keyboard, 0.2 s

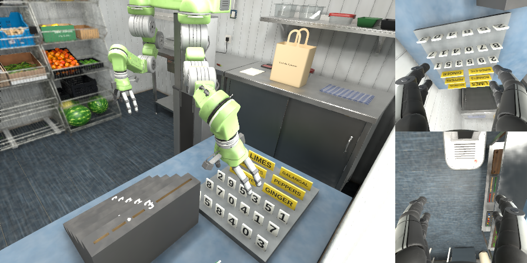R -350 516 1079, 0 100 0, 70 0 -72, 126, tips 18 -74 147, 18 74 147, -18 74 147, -18 -74 147. L 135 467 533, 31 93 22, -57 -1 82, 121, tips 18 68 147, 18 -68 147, -18 -68 147, -18 68 147. Base. Camera 678, 2 52 85, 100 -4 0

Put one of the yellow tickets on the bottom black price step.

L> d16 f12 w30 k1 e7 j2 x18 thumb 0 -4 0 index 0 6 0 middle 0 6 0 ring 0 -6 0
